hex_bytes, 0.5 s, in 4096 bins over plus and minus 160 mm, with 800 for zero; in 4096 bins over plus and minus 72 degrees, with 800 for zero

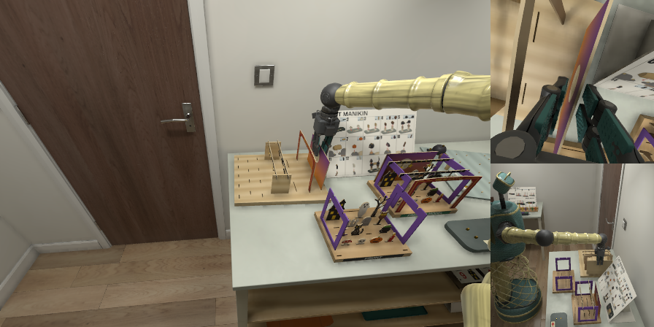R 314 517 759, 0 100 0, 100 0 5, 24. Base. Camera 674, 0 61 79, 100 0 0

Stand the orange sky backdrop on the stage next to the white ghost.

8047FE7F6800800800FFF800800800
